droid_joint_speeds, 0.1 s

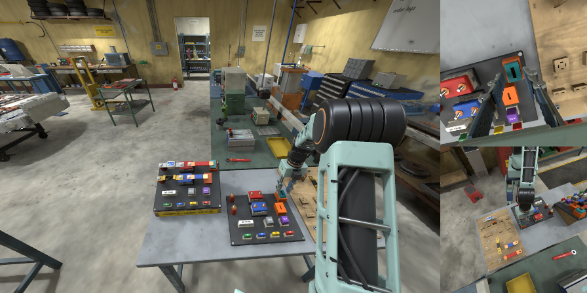R joints -13 39 -11 96 10 46 -28, 555 46 80, 1 0 -100, 43 -90 0, 40. Torso joints 399. Base. Camera 1 168 691, 75 30 -59, 37 -93 0

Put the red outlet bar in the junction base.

[-0.04, -0.38, -0.05, -0.14, -0.11, 0.51, 0.08, 0.71, 0.000, 0.000, 0.000, 0.00]
